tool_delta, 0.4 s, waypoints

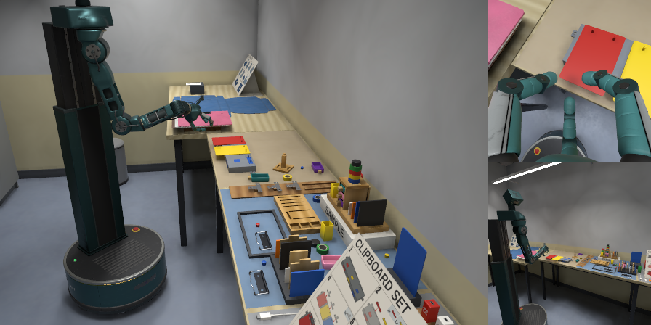R -190 645 1967, 57 69 43, 19 41 -90, 40, tips 0 -28 152, 25 14 153, -25 14 153. Base. Camera 1569, 0 40 92, 100 -1 0

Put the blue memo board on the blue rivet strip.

R500501500500500500499t500501500i500500500m500500500 B574498475
